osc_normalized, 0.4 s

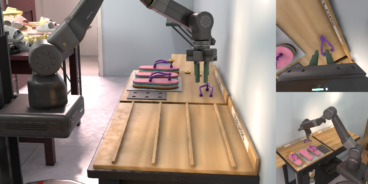R 645 120 68, 4 -13 -99, 89 -45 10, 24. Base. Camera 531 -1320 459, -9 95 -30, 100 9 -1

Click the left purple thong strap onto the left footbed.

[0.055, -0.050, 0.004, 0.099, 0.067, 0.352, -0.28, 0.000, 0.000, 0.000]
